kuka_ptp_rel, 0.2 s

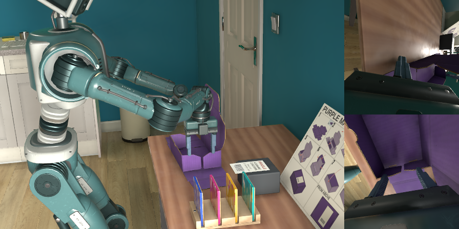R joints 66 26 -83 89 69 -86 -30, 463 -93 838, -2 0 -100, 100 3 -2, 76. L joints 43 49 -66 73 112 -40 -13, 541 224 786, 35 -65 -68, -24 -76 61, 0. Torso joints 416. Base. Camera 152 -1653 1520, 13 94 -32, 99 -15 -5

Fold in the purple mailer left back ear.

R: PTP_REL {A1 0.11, A2 0.01, A3 0.05, A4 0.11, A5 0.08, A6 -0.14, A7 0.07}
R: GRIP(77.7)
L: PTP_REL {A1 1.58, A2 -1.06, A3 -3.41, A4 2.92, A5 -2.68, A6 3.31, A7 5.23}
L: GRIP(0.5)
SET_torso({t1 -1.2})
